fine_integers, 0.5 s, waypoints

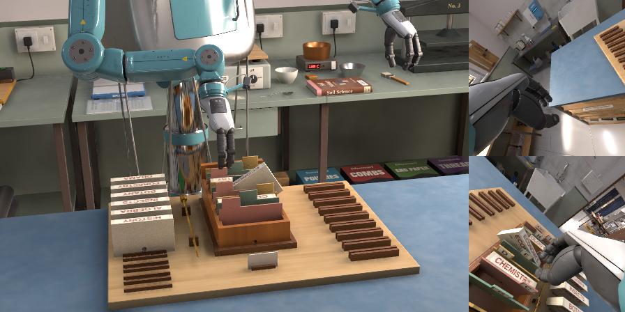R 410 -178 158, 0 -1 -100, 86 -52 0, 23, tips 16 28 124, 23 65 125, 5 66 125. L 423 402 281, 0 0 -100, -100 0 0, 29, tips 15 -25 124, 21 -69 125, 4 -69 125. Base. Camera 1504 -1012 690, -73 58 -36, 63 78 -3
41008,-17796,15795,27301,15422,-119,2313,1580,2763,12378,2342,6544,12489,484,6608,12534,42316,40188,28060,-22222,22172,-67,2936,1536,-2472,12422,2139,-6916,12490,441,-6900,12508,0,0,0

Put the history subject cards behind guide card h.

43845,-36694,14151,27067,15899,30,2420,1537,2699,12379,2119,6660,12589,384,6679,12532,42308,40128,28089,-22219,22166,-52,2935,1542,-2459,12424,2143,-6922,12489,444,-6850,12506,3,3,3
